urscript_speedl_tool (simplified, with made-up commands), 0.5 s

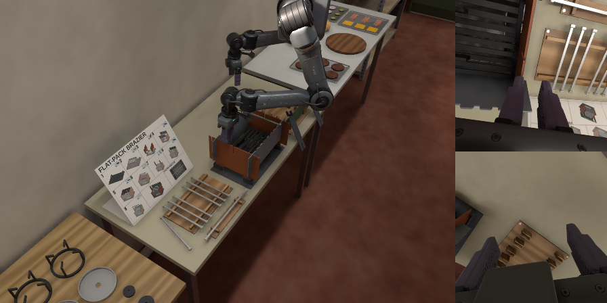R 33 1156 1755, 0 100 0, -28 0 96, 94. L -5 1163 1290, -7 99 -11, -54 -13 -83, 22. Base. Camera 1389, 0 69 72, 100 0 0

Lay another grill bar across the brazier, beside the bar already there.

right: speedl(in_tool([0.000, 0.000, 0.000, 0.00, 0.00, 0.00]), a=5)
right: rq_move(0)
left: speedl(in_tool([-0.018, 0.146, 0.161, -0.14, 0.00, 0.00]), a=5)
left: rq_move(195)
set_base([0.000, 0.000, 0.000])
